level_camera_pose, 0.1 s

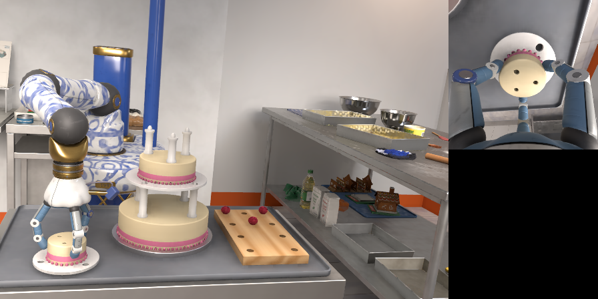R -292 433 927, 0 100 1, -39 1 -92, 72, tips 0 -45 147, 38 22 147, -38 22 146. Base. Camera 480, 2 21 98, 100 -9 0
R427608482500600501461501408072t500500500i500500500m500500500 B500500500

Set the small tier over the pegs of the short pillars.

R427600482500600501461501408058t500511498i486492497m513492497
